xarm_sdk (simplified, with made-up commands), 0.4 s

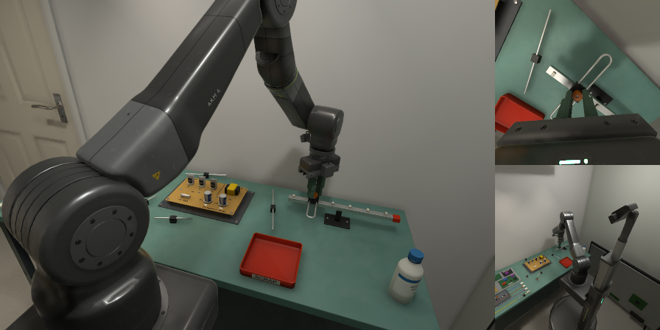R 602 -255 86, 0 0 -100, 70 -71 0, 18. Base. Camera -127 -263 549, 84 26 -47, 30 -95 3
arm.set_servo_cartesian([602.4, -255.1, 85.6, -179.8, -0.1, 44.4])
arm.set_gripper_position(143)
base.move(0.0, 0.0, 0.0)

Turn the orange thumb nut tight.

arm.set_servo_cartesian([601.1, -255.0, 85.6, -179.8, 0.0, -6.2])
arm.set_gripper_position(83)
